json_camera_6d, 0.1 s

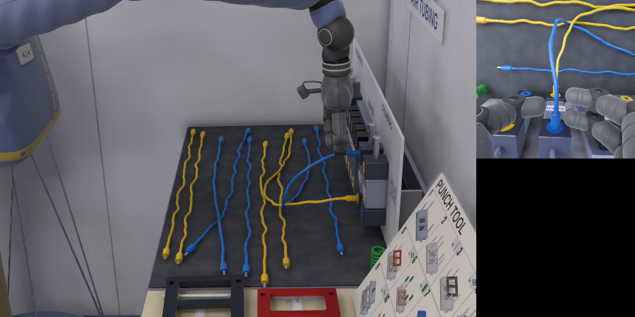R 223 -21 1623, 7 92 40, 4 -40 92, 21, tips 0 -23 158, 15 21 160, -15 21 160. Base. Camera 821, -3 -92 -40
{"arm": {"position": [0.223, -0.021, 1.623], "rotation": [-0.997, 0.052, 0.065, 0.039, -0.400, 0.916], "gripper": 0.021, "thumb": [0.000, -0.023, 0.158], "index": [0.015, 0.021, 0.160], "middle": [-0.015, 0.021, 0.160]}, "base": [0.000, 0.000, 0.000]}

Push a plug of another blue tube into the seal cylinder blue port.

{"arm": {"position": [0.206, -0.028, 1.596], "rotation": [-0.997, 0.055, 0.062, 0.035, -0.395, 0.918], "gripper": 0.020, "thumb": [0.000, -0.022, 0.158], "index": [0.015, 0.021, 0.160], "middle": [-0.015, 0.021, 0.160]}, "base": [0.000, 0.000, 0.000]}
